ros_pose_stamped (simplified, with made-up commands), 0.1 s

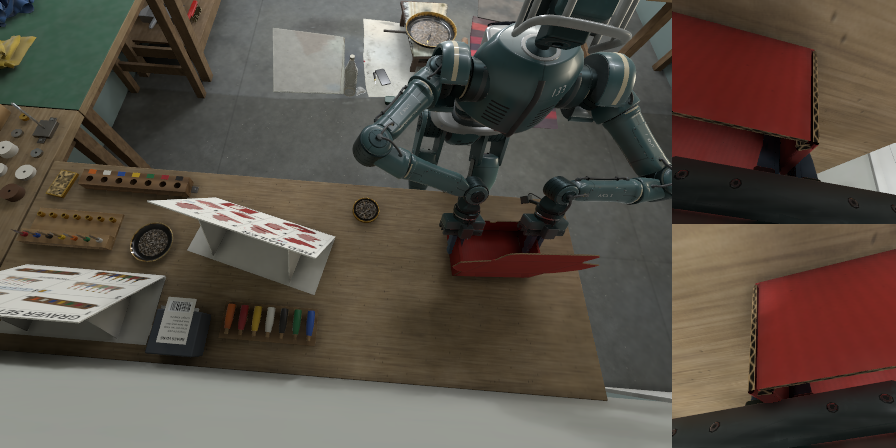R 470 -124 24, 52 2 -85, -6 100 -1, 9. L 460 106 36, 54 3 -84, -6 100 0, 9. Base. Camera 773 -484 906, -38 -1 -93, -7 100 2
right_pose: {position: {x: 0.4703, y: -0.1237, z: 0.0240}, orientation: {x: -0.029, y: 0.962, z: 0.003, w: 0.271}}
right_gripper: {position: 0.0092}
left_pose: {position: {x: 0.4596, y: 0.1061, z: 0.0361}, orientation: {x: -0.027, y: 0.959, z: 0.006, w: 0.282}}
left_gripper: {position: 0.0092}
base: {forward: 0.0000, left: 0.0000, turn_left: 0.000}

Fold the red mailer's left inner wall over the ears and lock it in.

right_pose: {position: {x: 0.4715, y: -0.1249, z: 0.0108}, orientation: {x: -0.029, y: 0.959, z: -0.004, w: 0.283}}
right_gripper: {position: 0.0071}
left_pose: {position: {x: 0.4614, y: 0.1051, z: 0.0376}, orientation: {x: -0.027, y: 0.958, z: 0.002, w: 0.286}}
left_gripper: {position: 0.0075}
base: {forward: 0.0000, left: -0.0001, turn_left: 0.000}
